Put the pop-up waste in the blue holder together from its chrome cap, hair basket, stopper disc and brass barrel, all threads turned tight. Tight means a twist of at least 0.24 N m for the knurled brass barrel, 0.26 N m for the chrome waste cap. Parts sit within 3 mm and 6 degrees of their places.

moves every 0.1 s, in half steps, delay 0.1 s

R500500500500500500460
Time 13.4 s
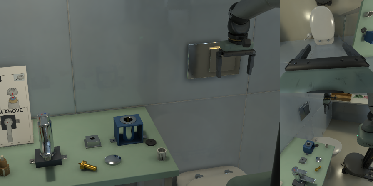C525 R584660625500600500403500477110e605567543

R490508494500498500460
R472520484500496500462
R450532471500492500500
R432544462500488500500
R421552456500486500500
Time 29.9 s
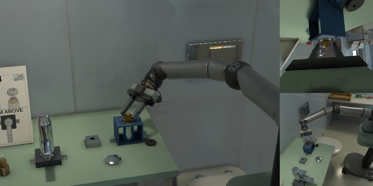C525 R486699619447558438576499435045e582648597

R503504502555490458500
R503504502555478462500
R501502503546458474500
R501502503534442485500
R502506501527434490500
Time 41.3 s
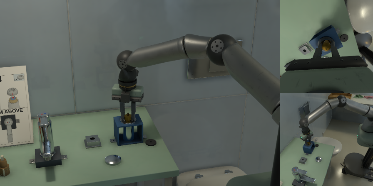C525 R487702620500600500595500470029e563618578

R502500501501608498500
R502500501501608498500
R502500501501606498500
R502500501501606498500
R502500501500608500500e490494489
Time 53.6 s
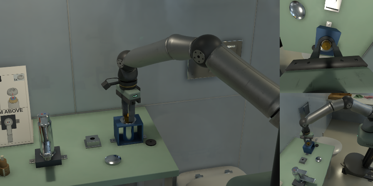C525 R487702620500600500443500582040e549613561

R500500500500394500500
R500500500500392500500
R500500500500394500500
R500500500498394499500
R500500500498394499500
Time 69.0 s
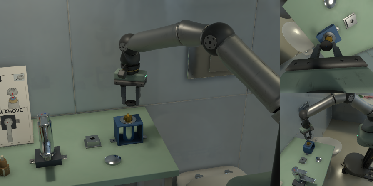C525 R489688619500600500401500515040e556604563

R492542502500466500500
R497524501502482501500
hold
R500500500
hold
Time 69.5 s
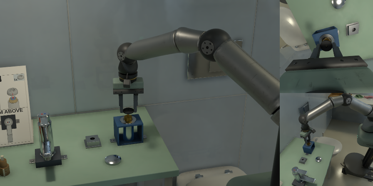C525 R487695620499600500400499493040e555610566

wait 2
R498508499
R498514496
R499516497499500497500
R500516500
R500516500500500500500
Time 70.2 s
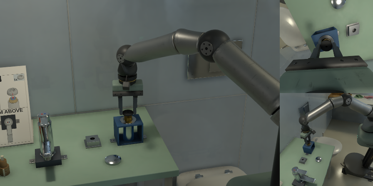C525 R487697619500600500400500493040e554611566

R500512500
hold
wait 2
R500500500500500500515
hold
hold
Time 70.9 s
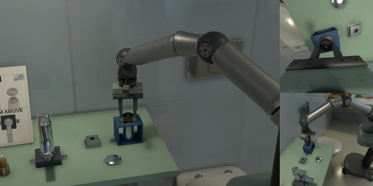C525 R487700620500600500400500493040e554612566

hold
hold
hold
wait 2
R499482497500486500523
R498466492500470500500
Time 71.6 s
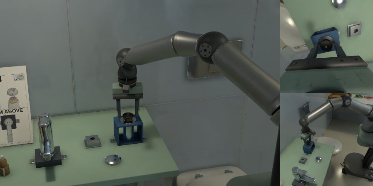C525 R487700620500600500400500493055e554612566

R493464477500456500500
R487478460500444500500
R479492446500436500500
R478504438500434500500
R477512433500434500500
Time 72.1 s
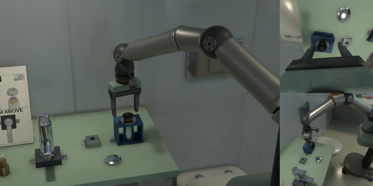C525 R484693611500600500413500451078e555607563

R476518430500434500500e498492492
R475524432500434500500
R477528436500436500500
R478532438498436499500
R480540447498436499500
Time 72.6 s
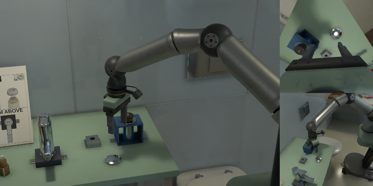C525 R477699593500600500459500409078e554605561

R487552460500440500500
R490556469499444502500
R494548483500458500500
R497538494500472500500
R499522497
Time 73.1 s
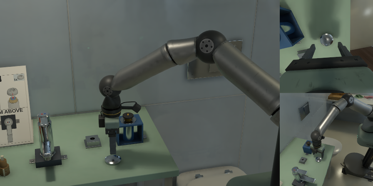C525 R474712583500600500511500401078e551610562

hold
R500500500500500500500
hold
hold
R502514501
R501530503
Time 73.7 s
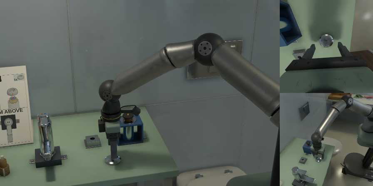C525 R474714582500600500517500402078e550612562

R499540502502500501500
R500540500
R501530498
R500522500
hold
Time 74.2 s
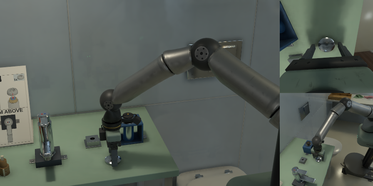C525 R474724583500600500517500401078e548617563

hold
hold
R500500500500500500460
R500500500500500500460
R500500500500500500460
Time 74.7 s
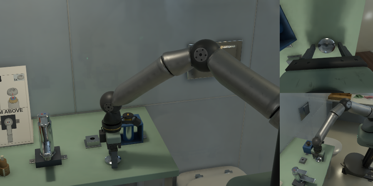C525 R474725583500600500517500401069e548617563

R500500500500500500490
R500500500500500500490
R500500500500500500490
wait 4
R500476500500486500500
R501450503500470500500
R504424509500452500500
R506414517500436500500
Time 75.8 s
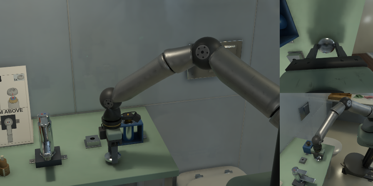C525 R474720583499600500528501404058e550615563

R509414528500430500500
R513426540498430499500
R517442550498430499500
R519452558500430500500
R523464564500428500500
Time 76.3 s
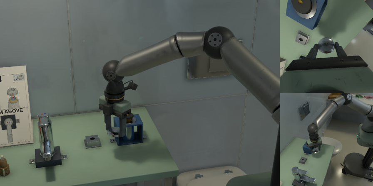C525 R477699592500600499580500440058e559609569

R526474571500428500500
R525480575500430500500
R525484572502430501500
R524498565502430501500
R521506559500434500500
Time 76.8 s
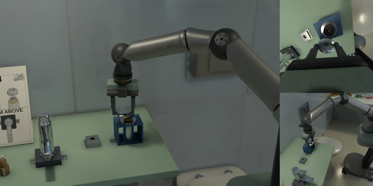C525 R483691611500600499600500503058e565613577

R513518538500448500500
R505524519500466500500e505524515
R501516505500482500500e504514509
Re502504504
hold
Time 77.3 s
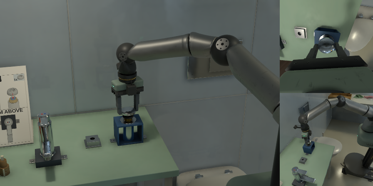C525 R487695620500600499590501544058e567620582

hold
hold
R500506500503500499500
R500512500
R500512500
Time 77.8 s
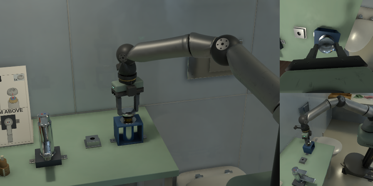C525 R487696620500600500590500544058e567620582

R500510500
hold
R500502500
hold
hold
R500502500500546500500
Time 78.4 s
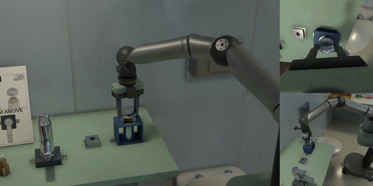C525 R487698620500600500590500544058e567620582

R500502500500594500500
R500502500500610500500
R500502500500608500500
R500502500500608500500
R500502500500610500500
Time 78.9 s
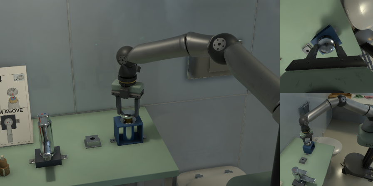C525 R487698620500600500592500460058e564618579

R500502500502610501500e492492490
R500502500502608501500
R500502500502608501500
R500502500502610501500
R500502500502610501500
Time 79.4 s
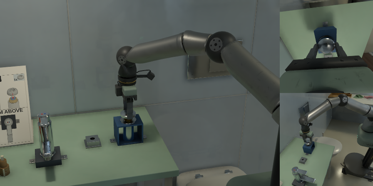C525 R487698620500600500512500401058e562615575

R500502500502610501500
R500500500502608501500
R500500500500608500500
R500500500500610500500
R500500500500610500500
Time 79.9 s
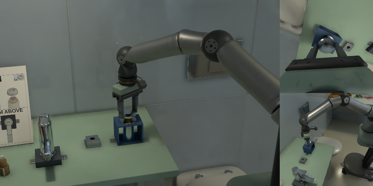C525 R487698620500600500420500439058e558612571

R500500500500608500500
R500500500500608500500
R500500500500610500500
R500500500500610500500e489498487
R500500500500610500500
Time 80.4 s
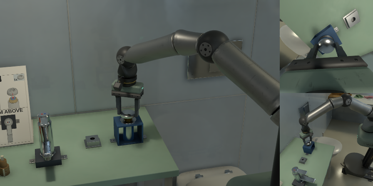C525 R487698620500600500408500538058e554611566

R500500500500608500500
R500500500500608500500
R500500500500610500500
R500500500502610501500
R500500500502608501500
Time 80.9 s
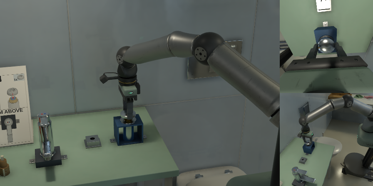C525 R487698620500600500486500599058e550611561

R500500500500608500500
R500500500500602500500
R500500500500564500500
hold
hold
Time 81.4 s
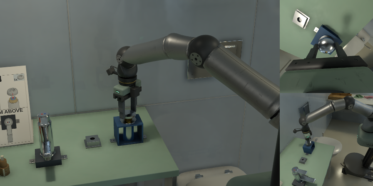C525 R487698620500600500561500579058e546612557

R500500500500500500500
R500500500500500500511
hold
hold
hold
R500502500500498500500
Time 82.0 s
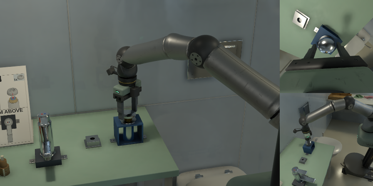C525 R487698620500600500561500579069e546612557

R500506500500486500500
R502510501500466500500
R502508501500436500500
R500502500500410500500
R498500499500398500500
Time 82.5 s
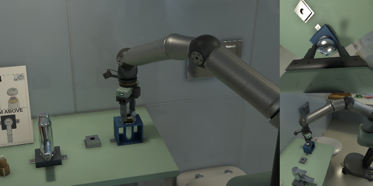C525 R487700620500600500529500596069e547612559

R500500500500396500500
R500500500500396500500
R500500500500396500500e520498521
R500500500500396500500
R500500500500398500500
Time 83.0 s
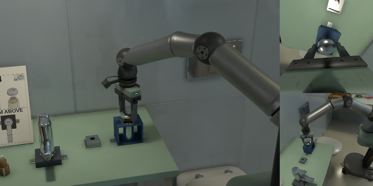C525 R487700620500600500436500576069e551612563

R500500500500398500500
R500500500501396498500
R500500500501396498500
R501500498498396499500
R500500500498396499500
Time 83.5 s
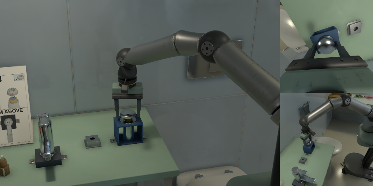C525 R487700620500600501401500489069e555612568

R499500502500398500500
R498502499500398500500
R503502499500396500500
R501500498500396500500
R500500500501396498500
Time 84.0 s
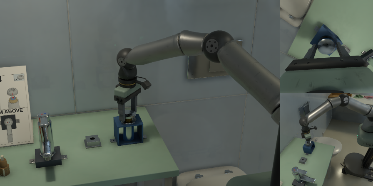C525 R487700620500600500455500411069e559613572

R500500500501396498500
R500500500500398500500e516512521
R500500500500398500500
R499500502500396500500
R500500500500396500500
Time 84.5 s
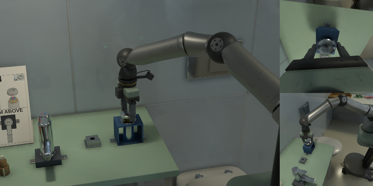C525 R487700620500600501549501413069e563616577

R500500500501396498500
R500500500501396498500
R500500500498396499500
R500500500498396499500
R500500500500396500500
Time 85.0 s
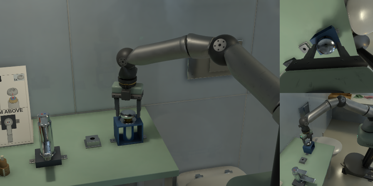C525 R487700620500600500600500494069e565619580

R500500500500398500500
R500500500500398500500e512516514
R500502500500396500500
R502502501500404500500
R498500499500440500500
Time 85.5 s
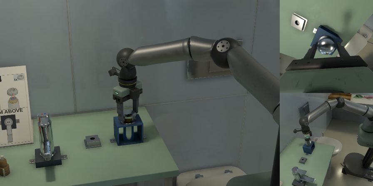C525 R487700620500600500561500579069e568623583

hold
R500500500
R500500500500500500476
hold
hold
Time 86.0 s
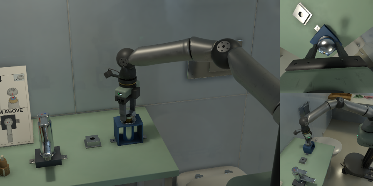C525 R487700620500600501546499589058e568624584

hold
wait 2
R500500500500546500500
R500500500500590500500
R500500500500606500500
R500500500500606500500
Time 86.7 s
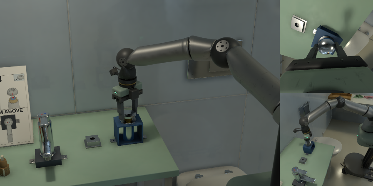C525 R487700620500600500579499561058e567622583

R500500500500606500500e496490491
R500500500502606501500
R500500500502606501500
R500500500501608503500
R500500500501608503500
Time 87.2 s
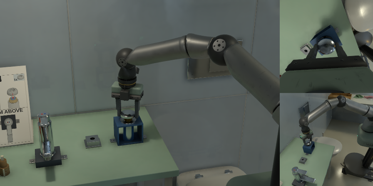C525 R487700620501600500594500465058e565619580

R500500500502606501500
R500500500502606501500
R500500500502606501500
R500500500502606501500e494490490
R500500500502606501500
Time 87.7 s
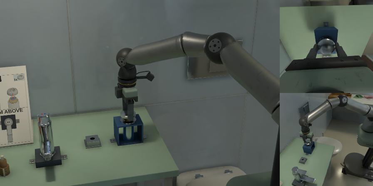C525 R487700620501600500520500402058e561616576

R500498500502606501500
R500498500502608501500
R500498500503608499500
R500498500501606498500
R500498500501606498500
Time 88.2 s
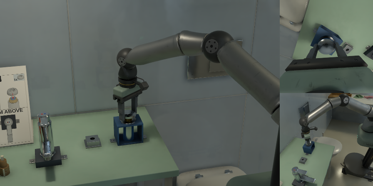C525 R487700620500600500427500432058e559613572

R500498500501606498500
R500498500501606498500
R500498500501606498500
R500498500501606498500
R500498500500606500500
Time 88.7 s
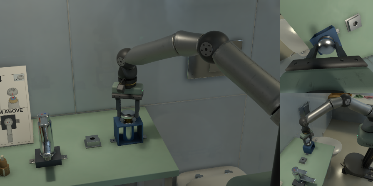C525 R487700620500600500403500525058e554612567

R500498500500606500500
R500498500500608500500
R500498500500608500500
R500498500500606500500e489500487
R500498500500606500500
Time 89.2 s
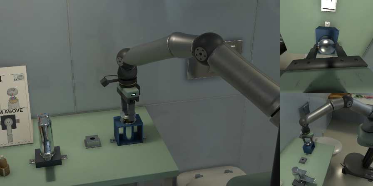C525 R487700620500600500471500596058e550612562

R500498500500606500500
R500498500500606500500
R500498500500600500500
R500498500500562500500
R500498500500522500500
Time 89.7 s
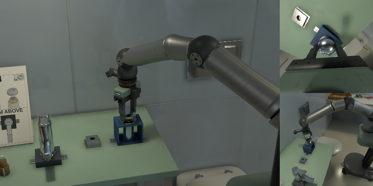C525 R487700620500600500561500580058e546612558

hold
hold
R500498500500498500511
hold
R502500501500500500500
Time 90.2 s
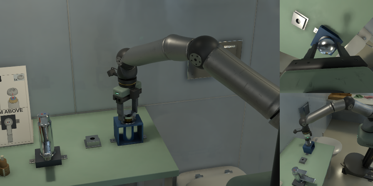C525 R487700620500600500563500577069e546613557

hold
R500500500500492500500
R500500500500454500500
R500500500500416500500
R500500500500398500500
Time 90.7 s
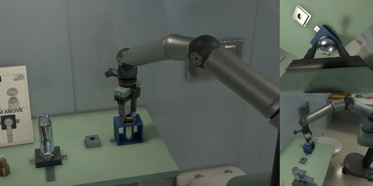C525 R487700620500600500543500590069e547612558

R500500500500394500500
R500500500500394500500
R500500500500394500500
R501500498501394498500
R501500498501394498500
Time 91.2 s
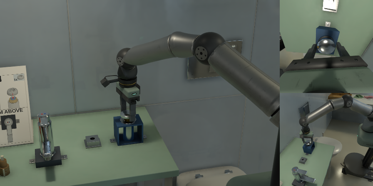C525 R487700620500600501447499585069e550611562

R500500500498394499500e519504523
R501500503498394499500
R500500500500394500500
R499500497500394500500
R500500500500394500500
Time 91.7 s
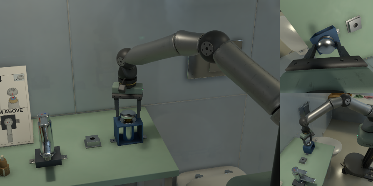C525 R487700620500600501400500500069e555612567

R501500503500394500500
R500500500501392498500
R500500500501394498500
R498500499498394499500
R500500500498394499500
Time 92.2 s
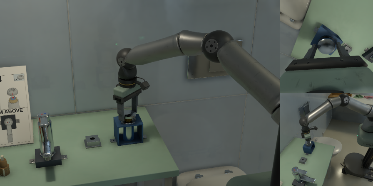C525 R487700620500600501447501415069e558613572

R500502500500394500500
R500500500500394500500e517512519
R500500500500394500500
R502500501501394498500
R501500498501394498500
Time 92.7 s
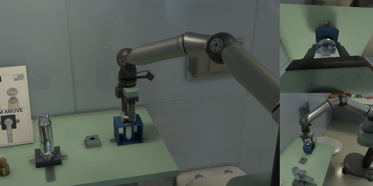C525 R487700620500600500544500410069e562616577

R498500499500394500500
R500500500500394500500
R500500500500394500500
R500500500498392499500
R500500500500394500500
